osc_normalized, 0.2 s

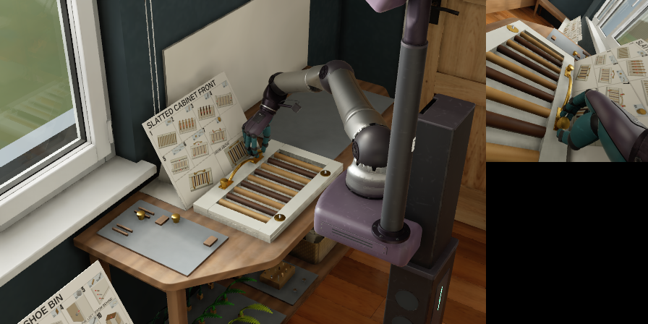R 594 -280 56, 0 0 -100, 23 97 0, 21, tips 15 25 125, 24 61 126, 7 61 126, -10 40 66, -21 39 59. Base. Camera -540 1453 1382, 47 -69 -55, -83 -56 -1

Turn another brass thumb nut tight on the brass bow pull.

[0.004, 0.004, -0.005, -0.013, 0.004, -0.518, 0.91, -0.001, 0.057, -0.013, -0.004, 0.004, -0.010, -0.006, -0.031, -0.010, 0.000, 0.000, -0.011, -0.001, 0.000, -0.006, 0.000, 0.000, 0.000]
